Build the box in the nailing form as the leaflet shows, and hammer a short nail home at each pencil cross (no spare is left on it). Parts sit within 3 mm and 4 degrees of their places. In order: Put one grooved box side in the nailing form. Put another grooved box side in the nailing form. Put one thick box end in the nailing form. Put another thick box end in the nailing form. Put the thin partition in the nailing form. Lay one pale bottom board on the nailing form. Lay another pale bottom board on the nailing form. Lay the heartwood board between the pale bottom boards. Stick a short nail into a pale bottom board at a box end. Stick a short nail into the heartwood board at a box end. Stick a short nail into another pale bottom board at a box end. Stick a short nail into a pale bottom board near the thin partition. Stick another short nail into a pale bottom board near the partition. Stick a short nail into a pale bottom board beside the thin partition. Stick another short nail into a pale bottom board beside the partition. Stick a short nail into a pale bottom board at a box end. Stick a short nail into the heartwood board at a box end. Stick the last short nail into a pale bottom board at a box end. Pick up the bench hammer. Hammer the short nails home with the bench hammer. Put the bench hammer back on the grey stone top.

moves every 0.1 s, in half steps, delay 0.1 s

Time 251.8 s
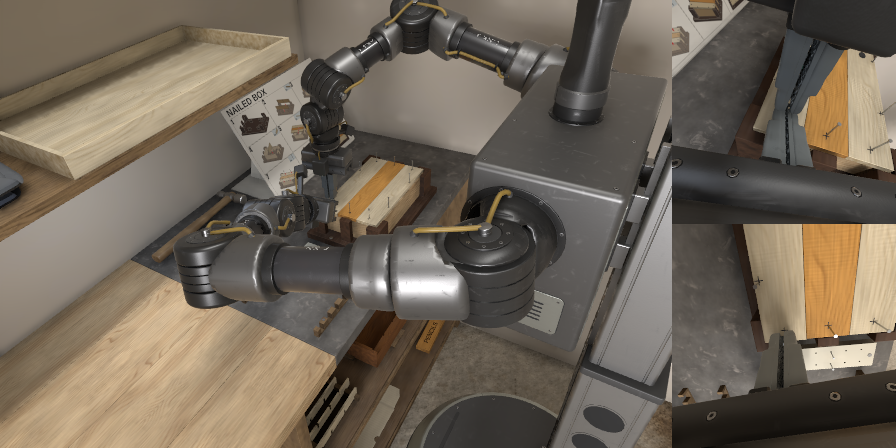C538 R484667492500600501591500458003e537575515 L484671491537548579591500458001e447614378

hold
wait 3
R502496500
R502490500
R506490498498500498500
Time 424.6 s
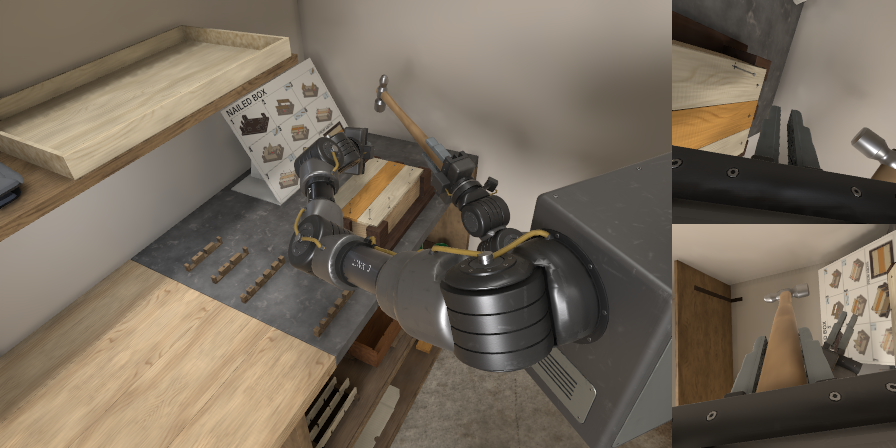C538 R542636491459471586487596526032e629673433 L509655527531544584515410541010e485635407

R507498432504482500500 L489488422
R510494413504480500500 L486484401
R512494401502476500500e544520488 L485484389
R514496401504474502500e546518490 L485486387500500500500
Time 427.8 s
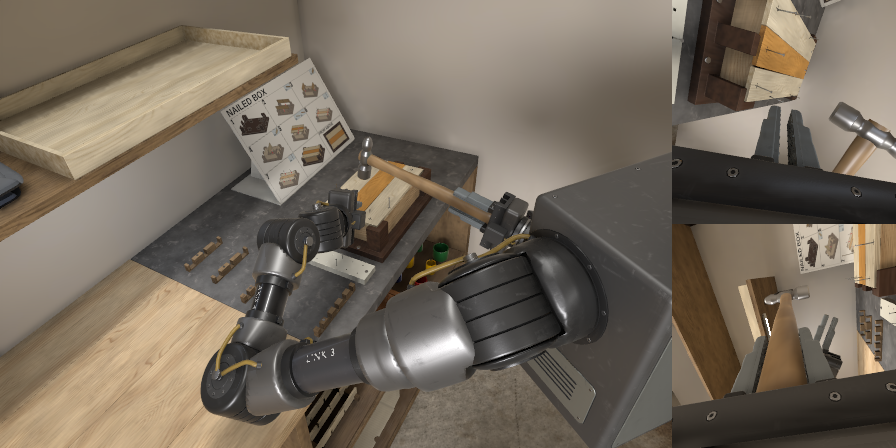C538 R548642444423484561487599510032e650683423 L500655462531544585515410541010e456648350

R502470500509500514500e500496504
R500394500523500529500e481490519
R498386500526500535500
R500510500502500502500
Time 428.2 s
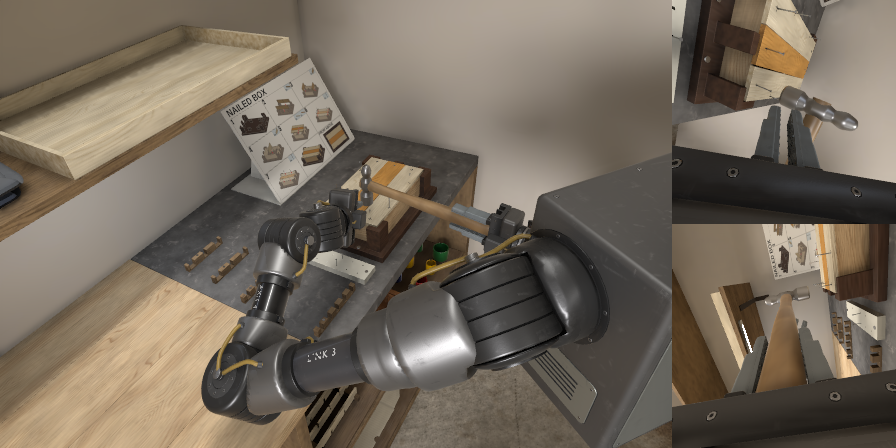C538 R548647444422491562493600506032e651684423 L500655462530544585515410541010e456648351

R502624498475500469500e527510481
R504592498485500479500e523508485
R504464498515500517500e504496508
R502386500530500537500e487488525
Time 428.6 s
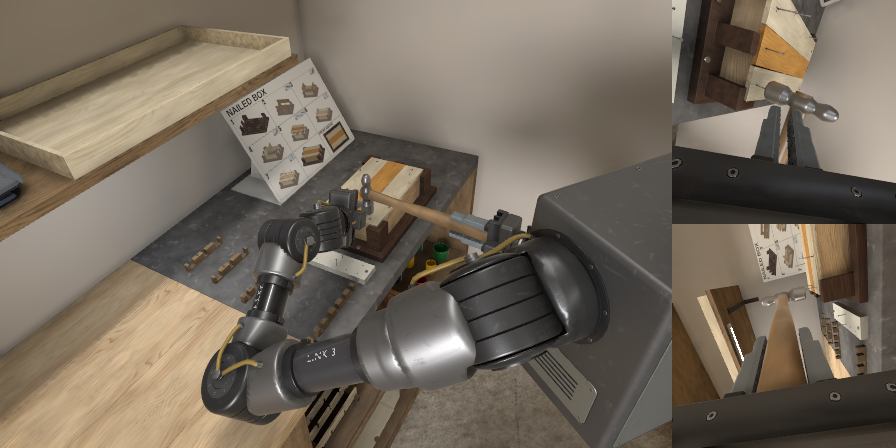C538 R548655443422499562499600501032e653684421 L501655462530544585515410541010e456648350

R500382498530500541500
R498516500498500498500
R498646498464500456500e519514475
R502610498474500465500
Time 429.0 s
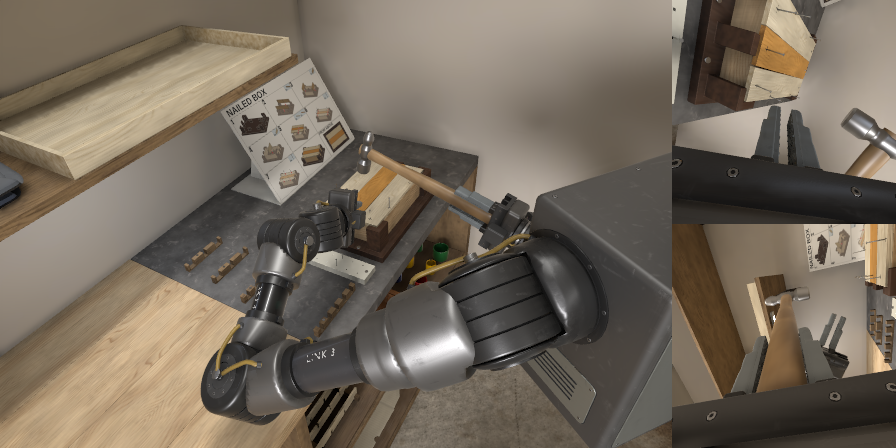C538 R548641444423479561484598513032e651683424 L500655462531544585515410541010e456648350

R502468498511500512500
R502382502530500537500
R502376500532500543500e483486527
R500510498500500502500e504498504
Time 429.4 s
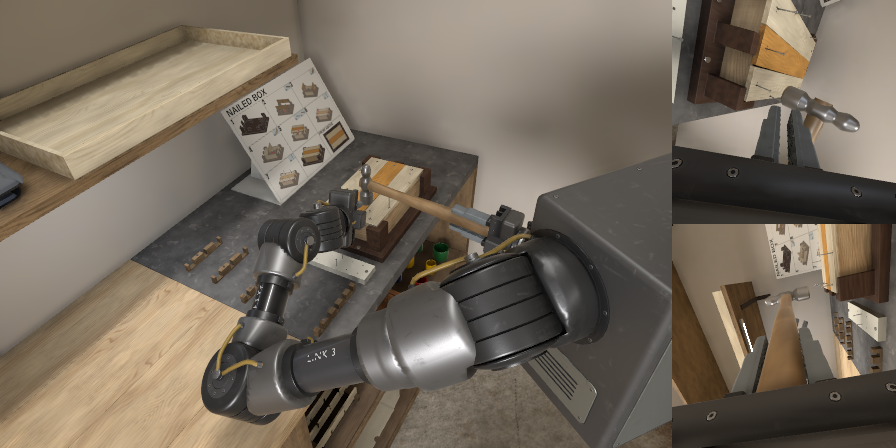C538 R548647444422488562491599508032e652684423 L500655462530544585515410541010e456648350

R500642498466500455500e517512479
R500610498475500467500
R502470500509500514500
R502384502530500537500
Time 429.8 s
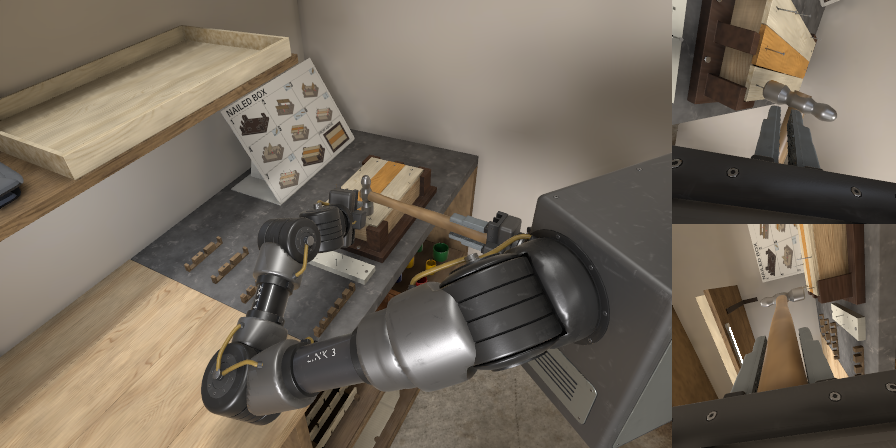C538 R548656443422499562500600501032e653684422 L501655462530544585515410541010e456648351

R502372500532500541500e485484527
R500508498502500502500e504498504
R500640498466500457500e517512477
R508602494475500467500e517514475
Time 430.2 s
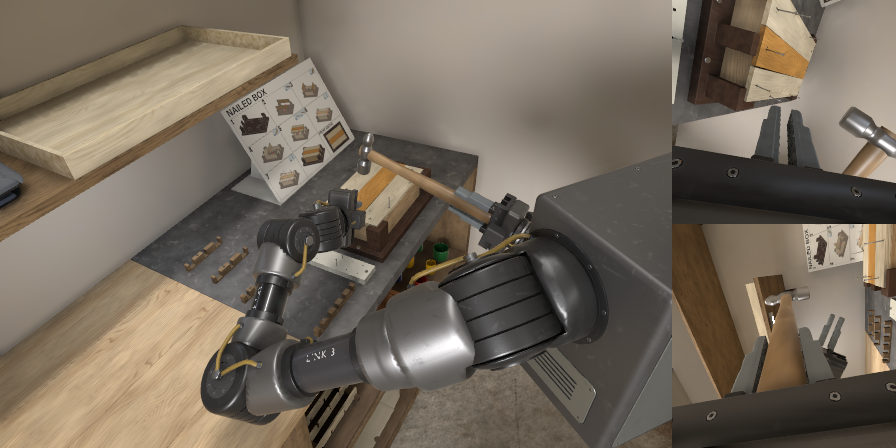C538 R548641444423479561484598513032e651683424 L500655462531544585515410541010e456648350

R518446489511500514500e500500498
R521352487530500539500e487492515
R521326487538500550500e481486525
R516382489528500537500
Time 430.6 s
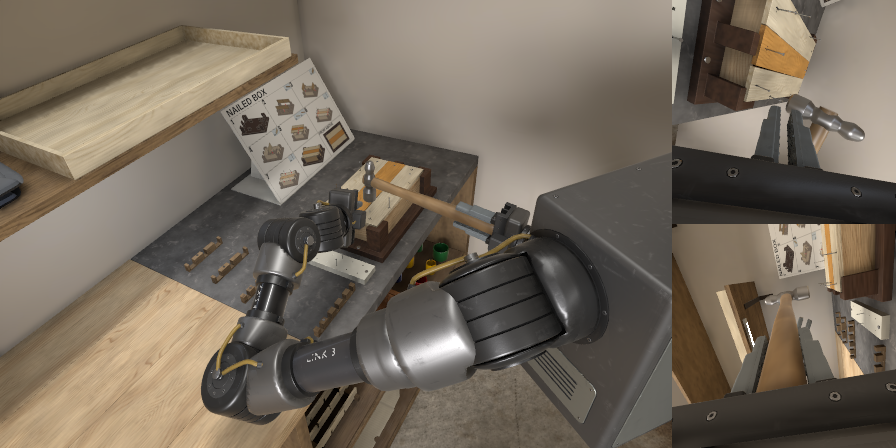C538 R550644442422487562491599508032e652684422 L500655462531544585515410541010e456648351

R510448496
R502490500504500504500
hold
hold
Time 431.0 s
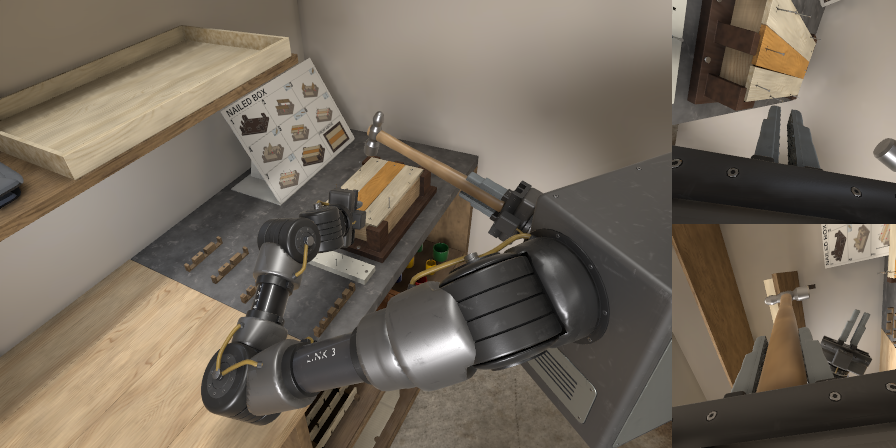C538 R552629441425471559477596518032e650683424 L500655462531544585515410541010e456648350

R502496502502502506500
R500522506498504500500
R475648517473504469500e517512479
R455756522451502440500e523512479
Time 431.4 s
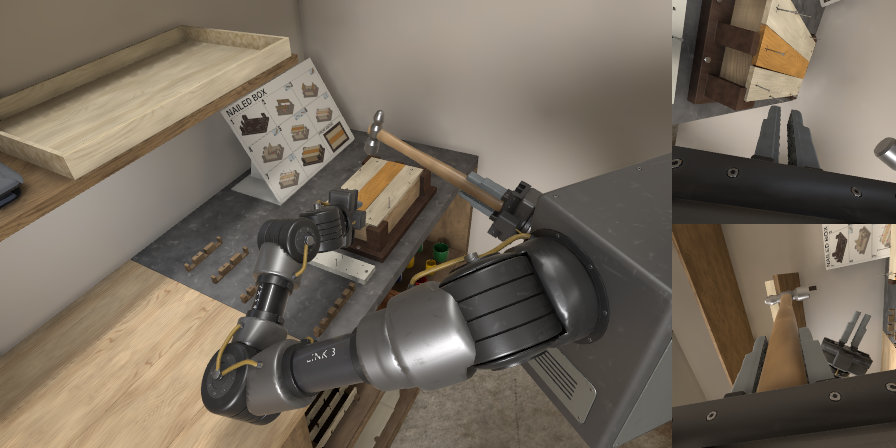C538 R552630442426471560477596518032e650683423 L500655462531544585515410541010e456648350

R475660513470500463500
R512460499511498514500
R536346490528498535500e499492520
R534330489532498541500e489488529
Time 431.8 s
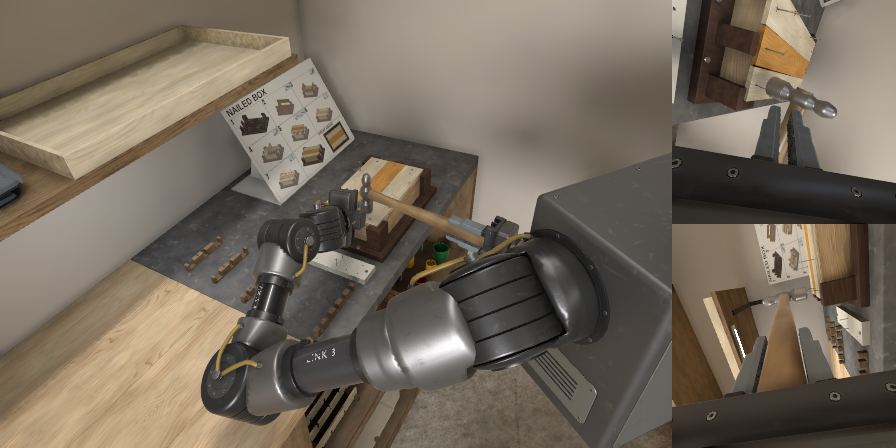C538 R548656444423495563496600503033e653684421 L500655462530544585515410541010e456648350

R496514502502498502500e508496510
R465696516464498452500e518506491
R475658513470500461500e516506489
R510460496509500512500e498498502
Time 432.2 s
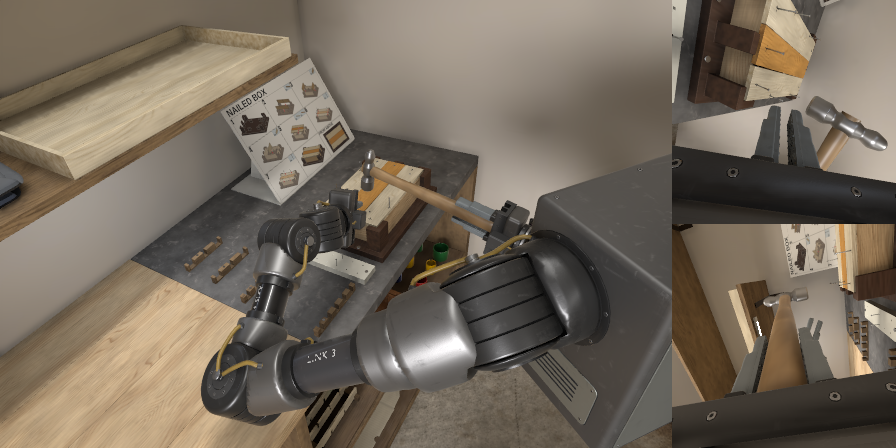C538 R548654444422495562496600503032e654684423 L501655462530544585515410541010e456648351

R531346487528502537500e486494511
R529330485532500543500
R496516500498500498500
R465698514464500452500e515508487
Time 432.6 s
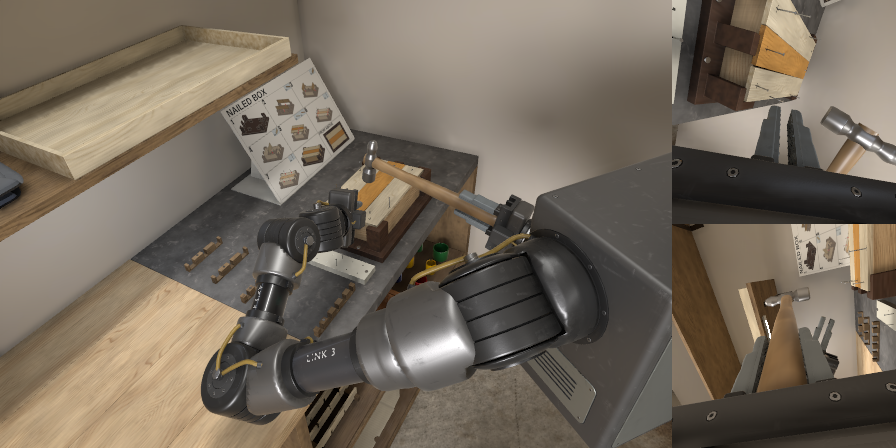C538 R551638443424478561482597514032e652683424 L500655462531544585515410541010e456648351

R474656511472500463500e514506491
R508466498509500512500e500496508
R529346487528500537500e488494511
R529332487532500543500e483492515
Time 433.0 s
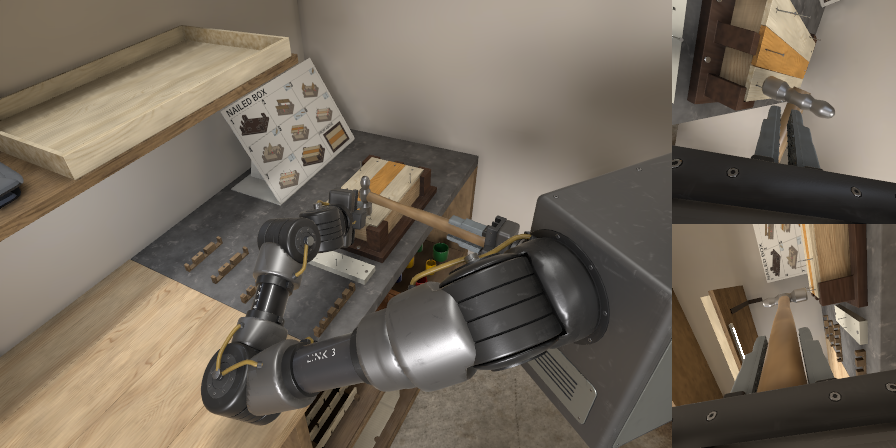C538 R548656444422495562497600503032e654684423 L500655462530544585515410541010e456648351

R496514500502500502500e504500500
R465698514464500452500e516506489
R475660513470500461500e513506487
R508466498507500512500e500498502
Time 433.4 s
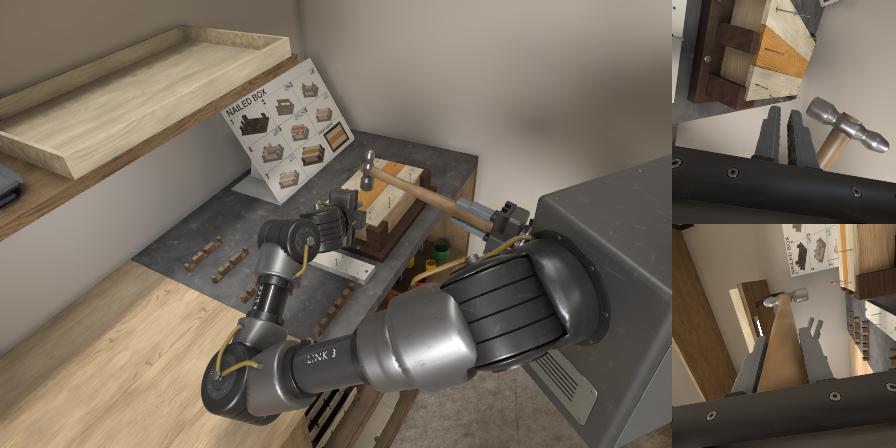C538 R548654444422495562496600504032e653684423 L501655462530544585515410541010e456648351

R531346487528500537500e488496511
R529328485532500543500e481490515 L502498498
R496514500500500500500e504498500
R465698514464500454500e515506487
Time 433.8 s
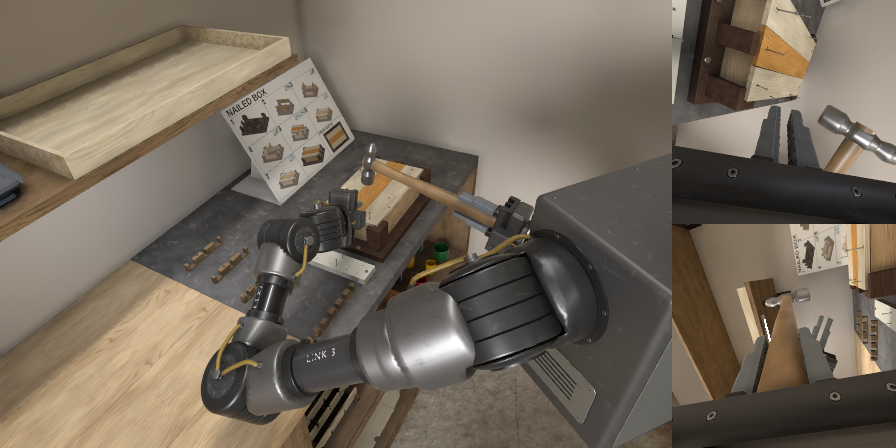C538 R551639443424478561483598513032e652683424 L500655462531544585515410541010e456648351

R475658513472502463500e514508489
R510464500509502512500e500500502
R531346487528500535500e488494511
R529332485532500545500e485492515
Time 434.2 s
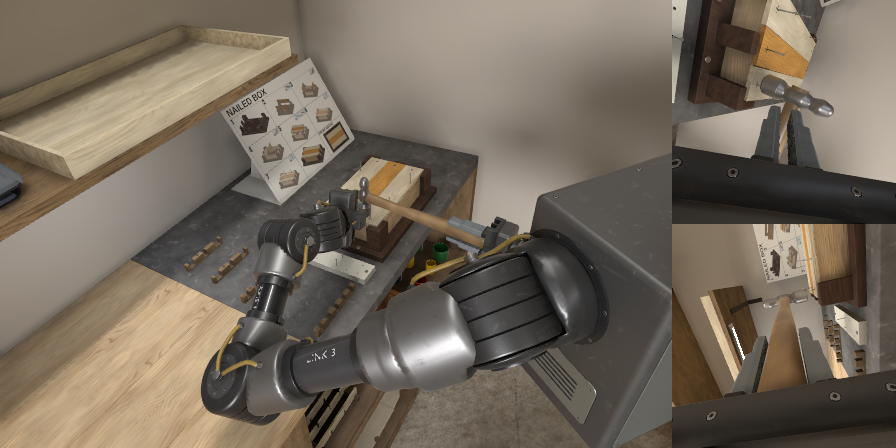C538 R548657444422496563497600503032e654684423 L500655462530544585515410541010e456648350

R496516498500500502500e504500502
R465700516462500452500e513506487
R475656513470500461500e513506487
R508466500508500510500e502498502
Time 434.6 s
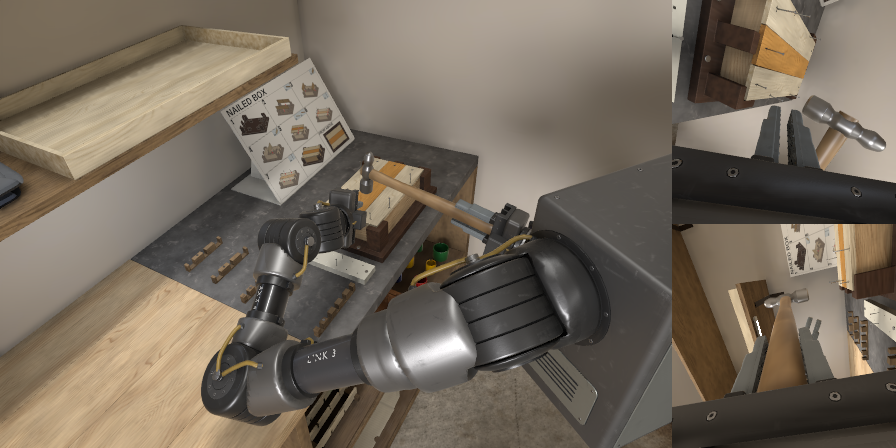C538 R548655444422494562496600503032e653684423 L501655461530544585515410541010e456648350

R531340485530500539500e490496510
R535302482540500554500e483488521
R525366487530500539500e487490519
R512444493513500515500e494494510
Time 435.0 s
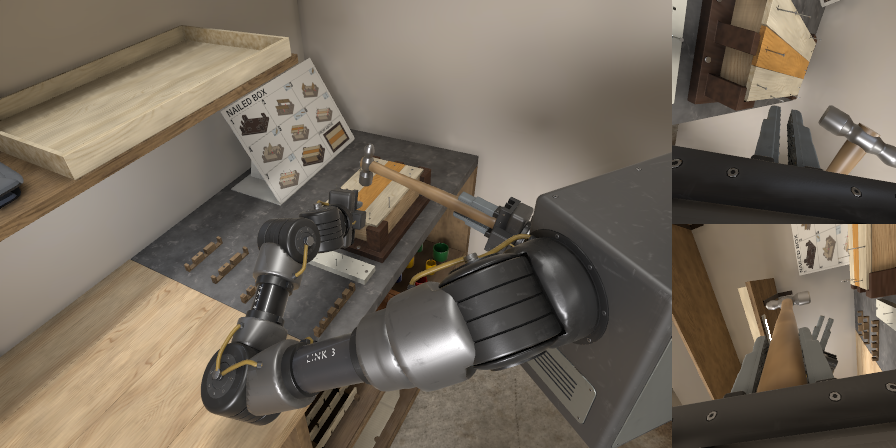C538 R551638442424476561481597515032e652683424 L501655462531544585515410541010e456648350

hold
hold
hold
R506498508502504506500
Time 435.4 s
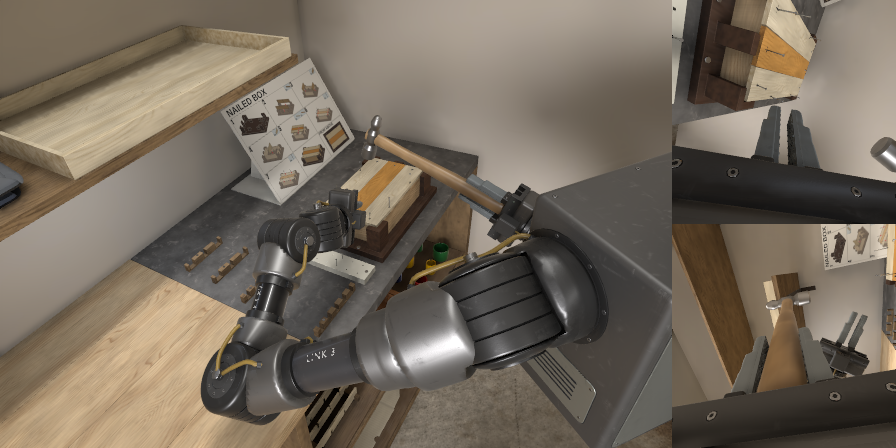C538 R552631442426470560476595519032e651682425 L500655462531544585515410541010e456648350

R507524520496508500500
R477648525473508469500e515514475
R451754520451502440500e515514473
R470668507470498461500e516508489
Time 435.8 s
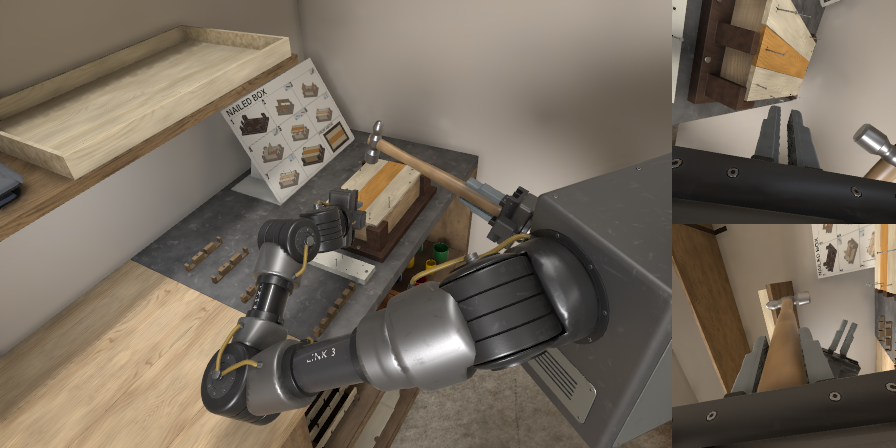C538 R552640445426478564483598513032e651683423 L501655462530544585515410541010e456648350

R510472500508498510500e513496511
R536358494525498531500e501490522
R534344497526498535500e493486526
R494528502494498492500e502498504
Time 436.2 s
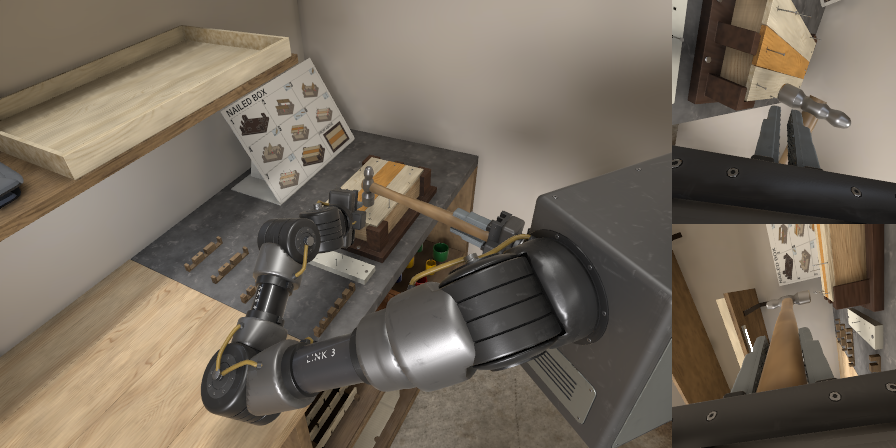C538 R550649446425486564489599508032e654684423 L500655462531544585515410541010e456648350

R458700508462498450500e505506486
R470656505472500461500e505506486
R508464498509500512500e502498502
R536350490523500531500e495494512
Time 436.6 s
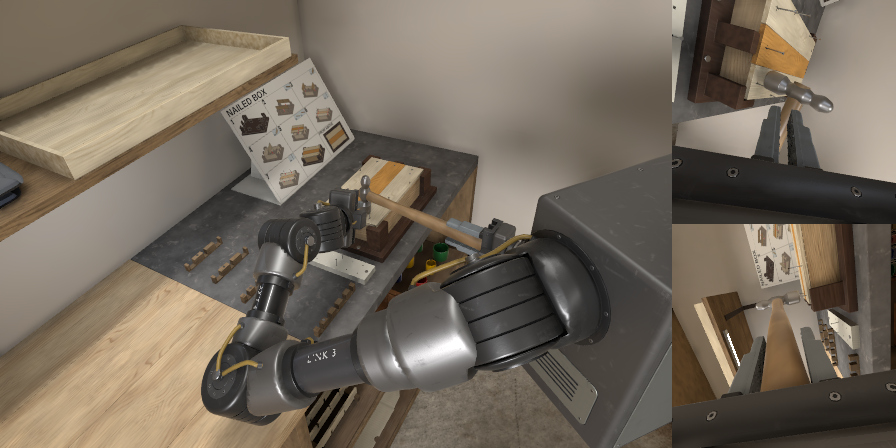C538 R547663446423498564498600501037e654684423 L501655461530544585515410541010e456648350

R536340490526500535500e487492515
R494520498494500492500e496500498
R458698508462500450500e501508484
R470656507470500461500e505508486
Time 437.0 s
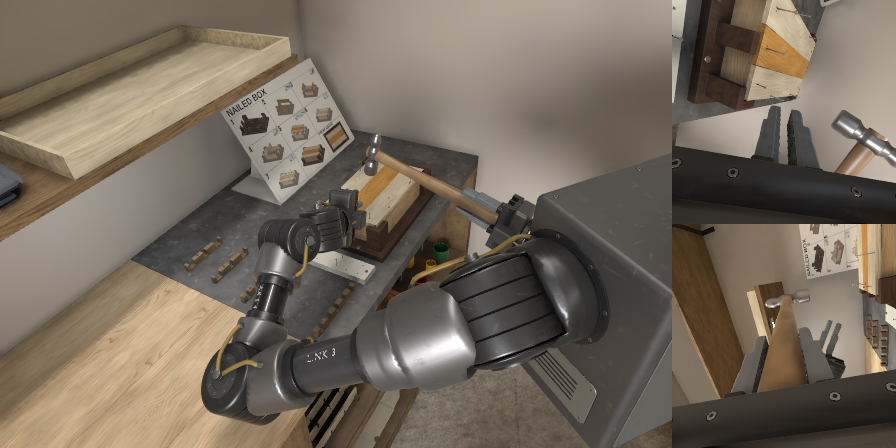C538 R551644445425481563484598511032e653683424 L501655462531544585515410541010e456648350

R508464498509500512500e502500502
R536350492523500531500e493494512
R534340491525500533500e485492515
R494514498496500494500e494500498
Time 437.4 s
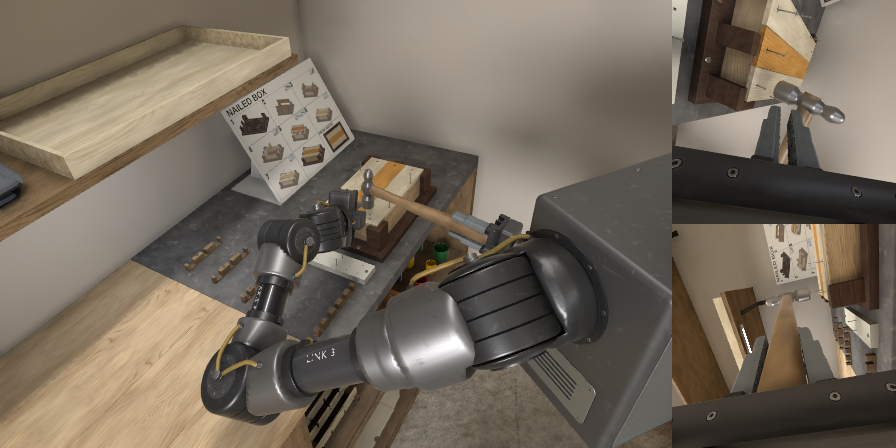C538 R549656445424491564493600505032e654684423 L500655462531544585515410541010e456648350

R458696508464500450500e501508484
R472654507472500461500e505506486
R510462498507500512500e502498502
R536348490523500533500e495494512
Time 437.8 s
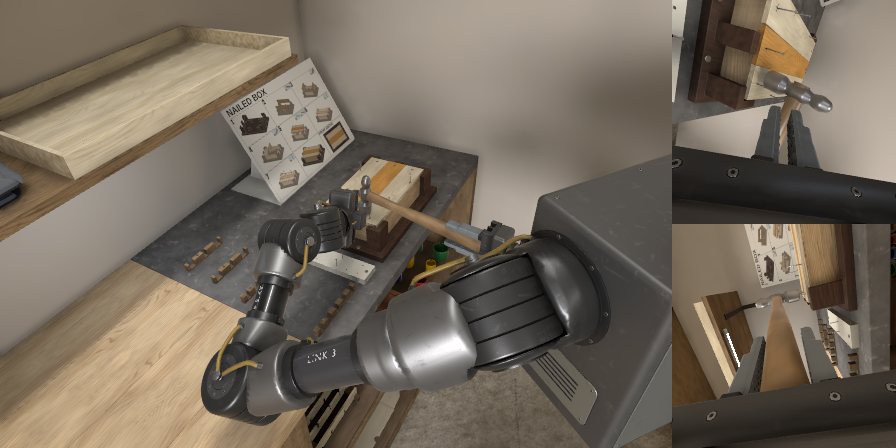C538 R546664446423498564498600501034e654684422 L500655461530544585515410541010e456648350

R545308482532500545500e487490517
R533366485525500533500
R514438493513500517500
R498490502
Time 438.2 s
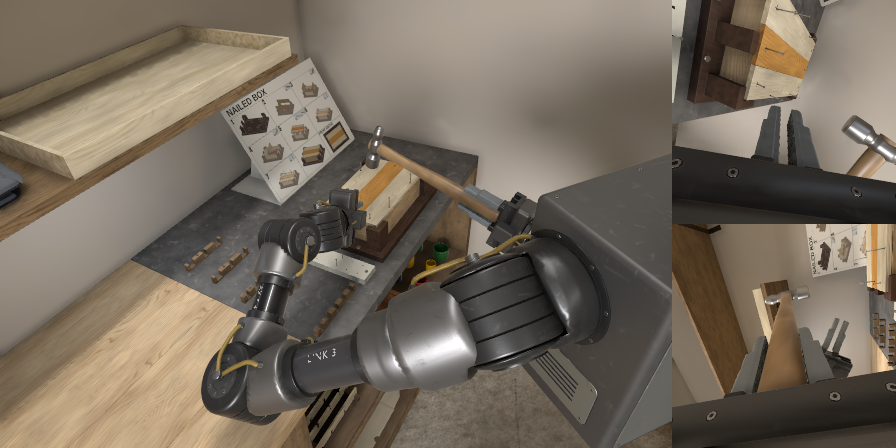C538 R553636443427473562478596516032e652682425 L501654461530544585515410541010e456648350

R498496502
hold
R506494498504498504500
R510494500506492502500
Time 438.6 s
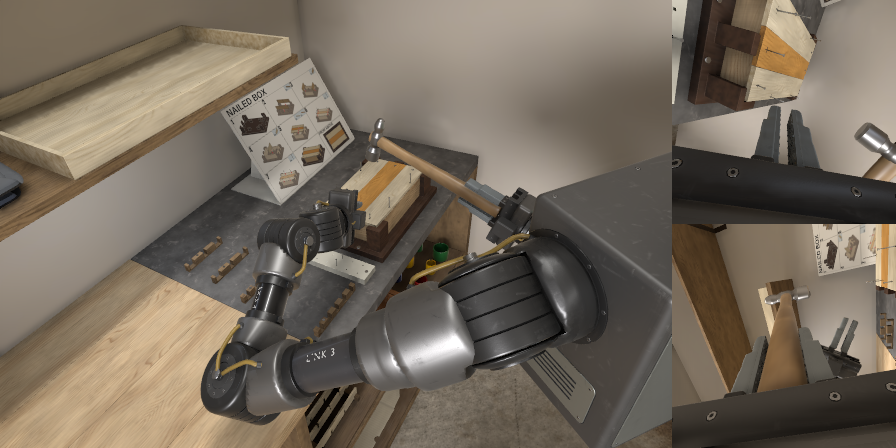C538 R553635444427472562477596516032e651683425 L500655462531544585515410541010e456648350

R492576506491490480500
R465720518462494446500e534500502
R465730514459502444500e513508487
R492564500491504488500e497506488
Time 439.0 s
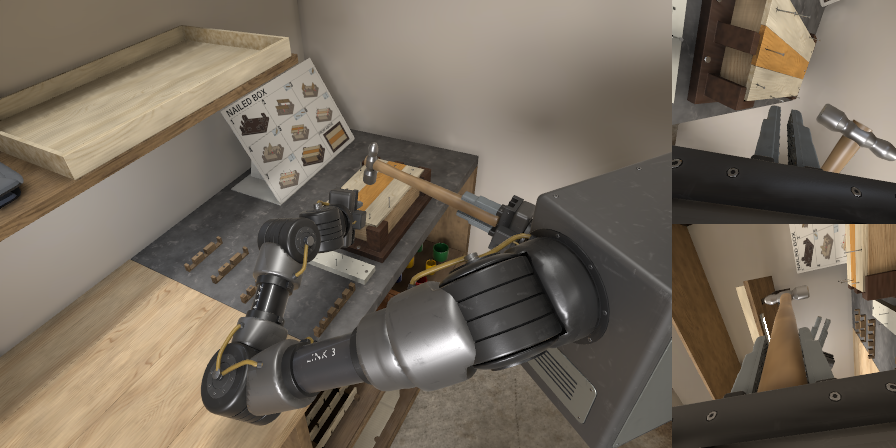C538 R551651445420491560493600506032e657681427 L501655462530544585515410541010e456648350

R517402487519504521500e488504493
R529320485528502539500e474500501
R510412492513502519500e480500499
R474632505475500467500e499506488
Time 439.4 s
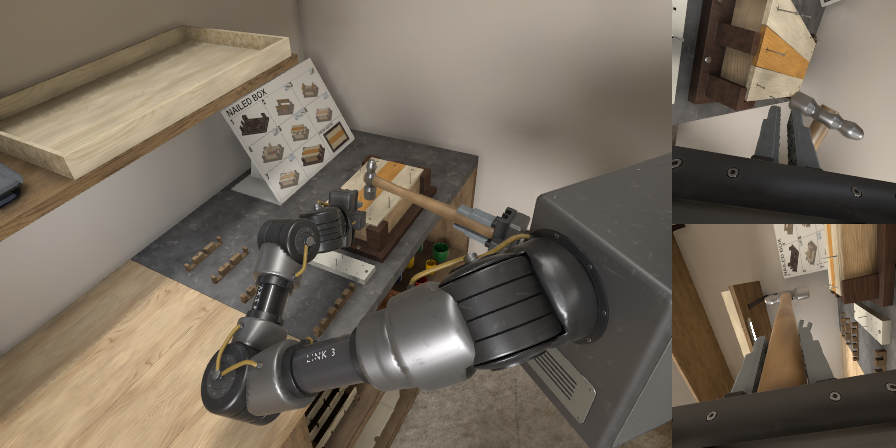C538 R551646444422483561487599510032e656682426 L500655462531544585515410541010e456648350

R466704511462500450500e509508486
R494560504489502486500e506504494
R524400493517500521500e496496504
R534320489530500537500e483492515
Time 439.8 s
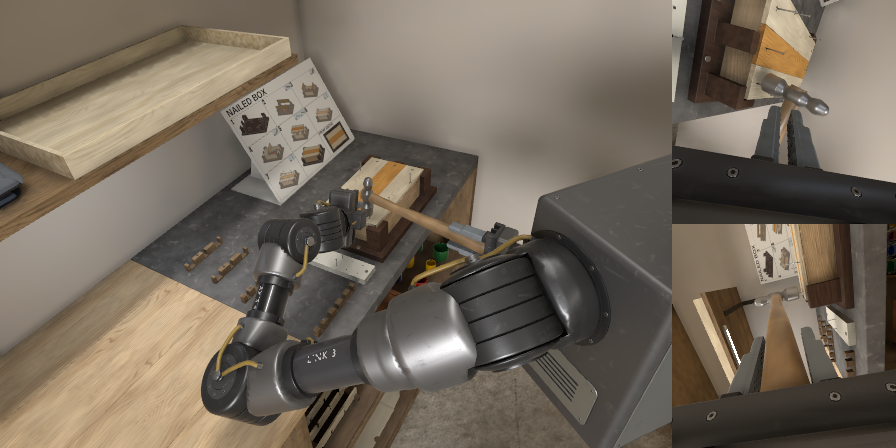C538 R548662445422496562497600502034e656683425 L501655461530544585515410541010e456648350

R514412495513500517500e488496509
R474632507475500467500e502504492
R466704511462500450500e509506486
R494562506489502486500e506502496
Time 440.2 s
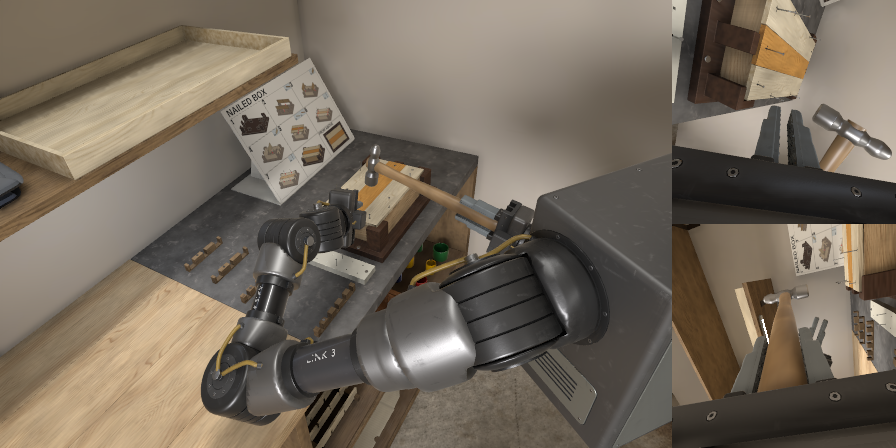C538 R550651444422490562492599506032e655682425 L501655461530544585515410541010e456648350

R524400493517500519500e498496506
R532320489528500537500e483492515
R512414495513500517500e488496507
R476628507475500467500e502504494
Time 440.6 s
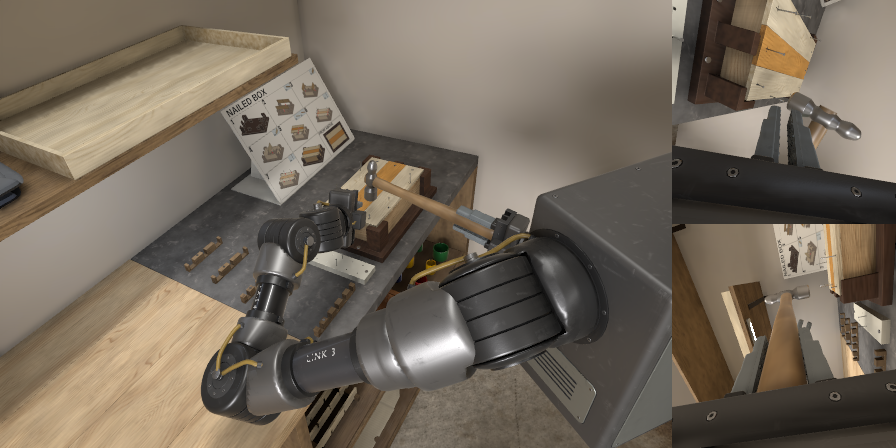C538 R551647444423484561487599510032e655682426 L500655462531544585515410541010e456648350

R469704513462500450500e511508487
R494562504489500486500e506502496
R522400493517500521500e498496504
R534318489530500537500e483492515
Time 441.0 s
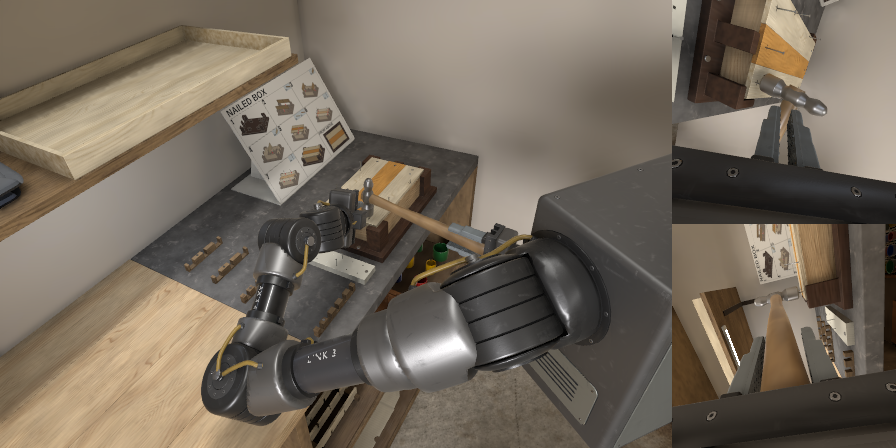C538 R548663444422497562497600502034e656683425 L501655462530544585515410541010e456648350

R514412495513500517500e488496507
R476630507475500467500e504504494
R467704513462500450500e509506486
R494562504489502486500e506502496
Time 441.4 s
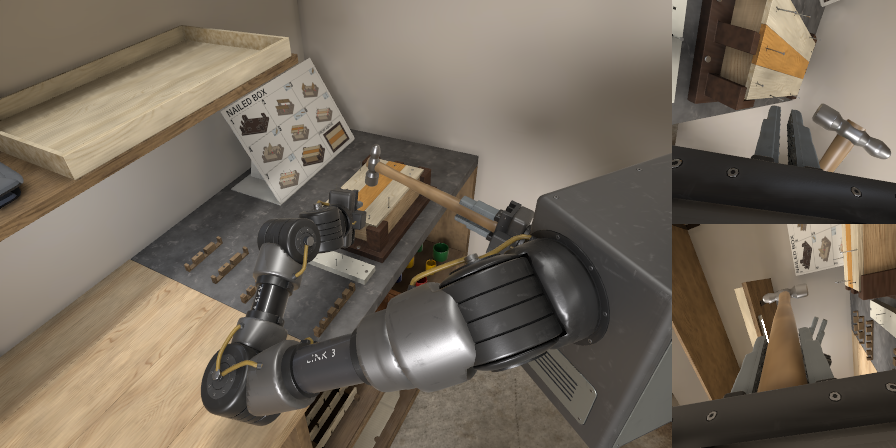C538 R550652444422490562492599506032e655682425 L501655461531544585515410541010e456648350

R522400491517500521500e498498506
R534322489530500537500e485492515
R514412495513500517500e490496508
R476632507475500467500e504502494
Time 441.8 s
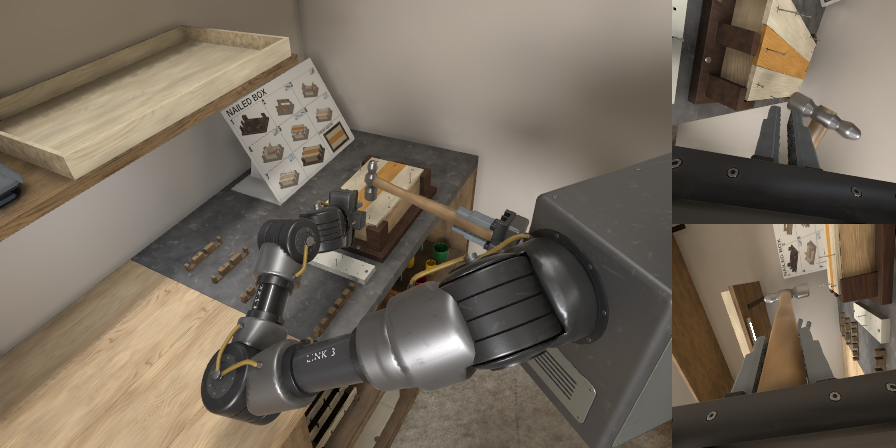C538 R551647443423483561487599511032e655682426 L500655462531544585515410541010e456648350

R466704511460500450500
R494560504489500486500
R522400493517500521500e498498506
R534320489530500539500e483492517
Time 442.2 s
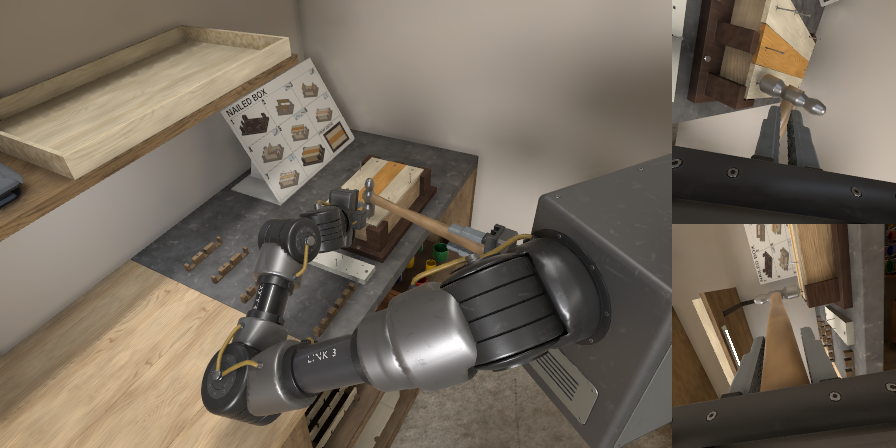C538 R548663444422497562498600502034e656683425 L501655461530544585515410541010e456648350

R530330489530500539500e479490519
R518404491519500523500e489492513
R506468494
hold
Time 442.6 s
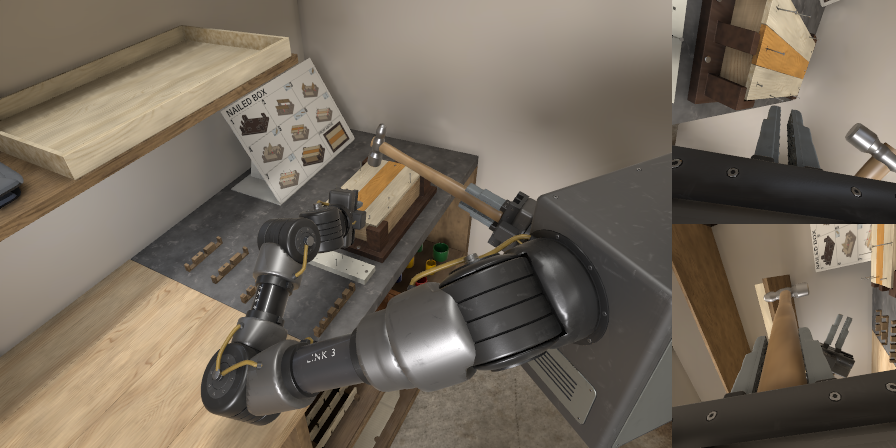C538 R553636442425472560478596517032e653682427 L501655462531544585515410541010e456648350

hold
R498494502506498506500
R490520504502496500500
R465646518477496469500e522498505
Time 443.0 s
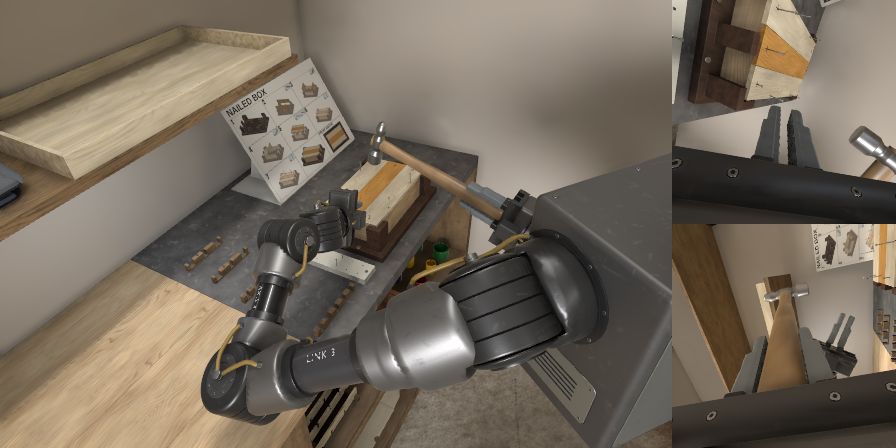C538 R553636442425473560479596517032e653681427 L500655462531544585515410541010e456648350

R451756524453498440500e518504495
R475662513470502461500e510506492
R510462496511504512500e498504494
R529348483523502529500e482500499
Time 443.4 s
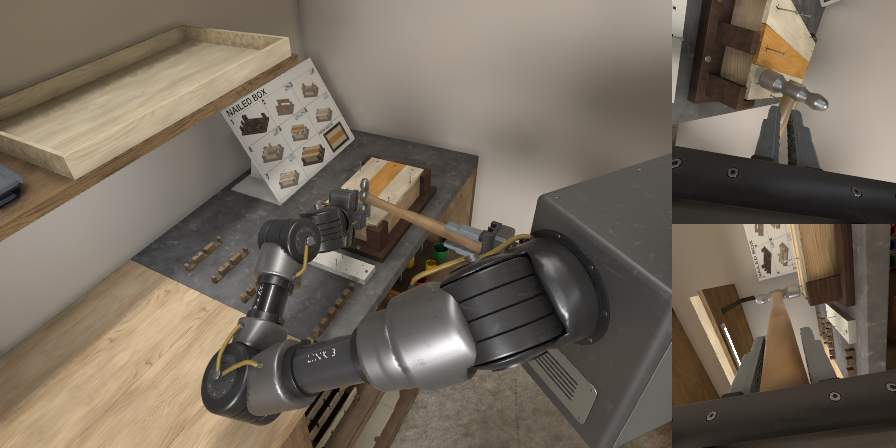C538 R546665445420497560497600502036e656681428 L501655462530544585515410541010e456648350

R527338483525502533500e476498503
R494518498494502494500e492504494
R465694516462502452500e503506488
R477654513470500463500e510506490
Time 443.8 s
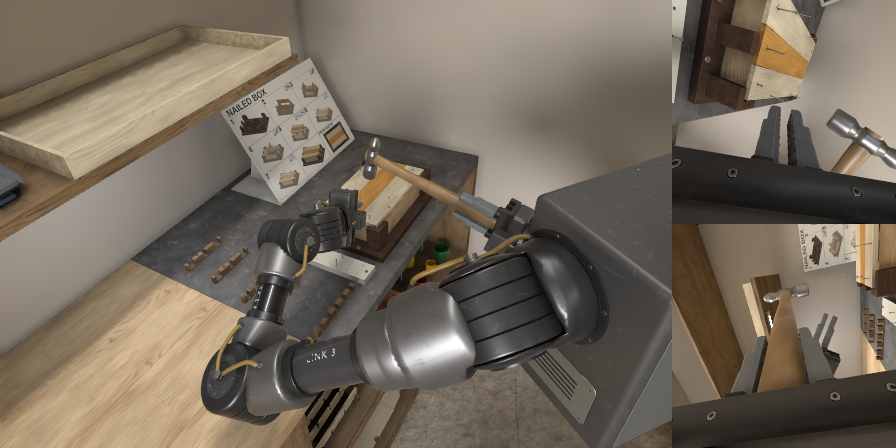C538 R549645443423481560485598512032e653681427 L501655462531544585515410541010e456648350

R510464500509500512500e502498502
R532350489525500531500e490496508
R529338487527502533500e482492511
R496518500494500492500e496500498
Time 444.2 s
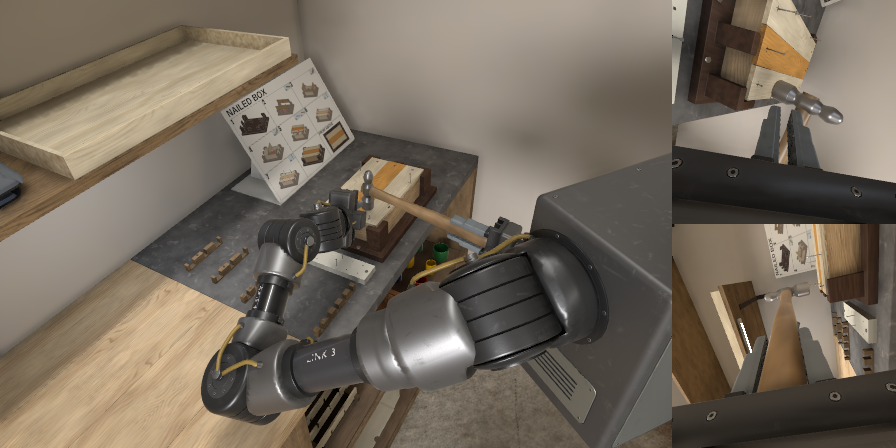C538 R548652444422486561489599509032e654682427 L500655462531544585515410541010e456648350

R465696516460500452500e508504492
R477658515468500463500e512506493
R508466500506500510500e502498502
R531350487525500531500e492496508
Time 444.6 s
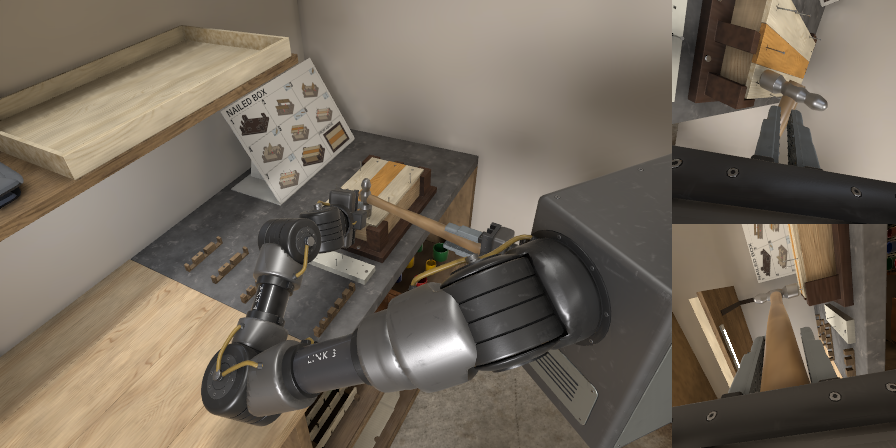C538 R546665445421498562498600501036e654682426 L501655461530544585515410541010e456648350

R529340485527500533500e484494511
R496518500496500494500e498500500
R467696515462500452500e508504492
R477654515472500463500e512504491
